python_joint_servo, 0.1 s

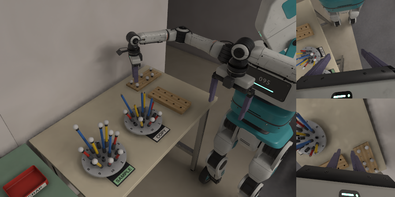R joints 114 90 -107 77 -92 98 13, 349 -642 158, -1 0 -100, -46 -89 0, 42. L joints 128 7 -93 83 -52 96 -102, 372 -29 356, 0 0 -100, 0 100 0, 128. Torso joints 395. Base. Camera 1049 285 988, -50 -57 -65, -75 66 0
right.servo_j([1.996, 1.578, -1.870, 1.336, -1.603, 1.705, 0.234])
right.gripper.move(0.042)
left.servo_j([2.239, 0.119, -1.617, 1.457, -0.913, 1.677, -1.782])
left.gripper.move(0.128)
torso.move(0.395)
base.move(0.000, 0.000, 0.000)

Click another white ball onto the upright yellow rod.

right.servo_j([1.947, 1.644, -1.891, 1.290, -1.614, 1.628, 0.127])
